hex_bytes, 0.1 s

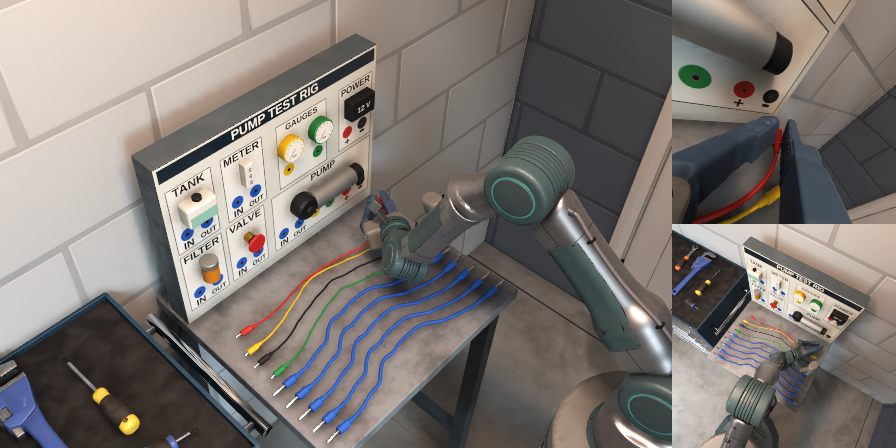R 99 1106 1168, -14 25 96, 94 -27 20, 9. Base. Camera 2057, 0 71 70, 100 0 0

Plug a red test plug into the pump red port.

8637CA7BE930852795FFF800800800
